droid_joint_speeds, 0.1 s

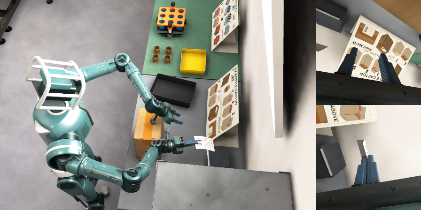R joints 89 30 -119 92 -12 -59 32, 672 -134 1088, 99 7 -12, 12 -2 99, 0. L joints 95 16 -103 87 50 -68 -91, 619 28 1086, 70 0 -72, -7 100 -7, 45. Torso joints 499. Base. Camera 375 -1026 2703, 7 58 -81, 99 -15 -2

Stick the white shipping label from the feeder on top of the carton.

[-0.04, 0.48, 0.05, 0.40, -1.70, 0.37, 1.13, 1.00, 0.10, 0.29, 0.45, 0.26, 0.44, -0.41, 0.84, 0.92, -0.009, 0.000, 0.000, 0.00]
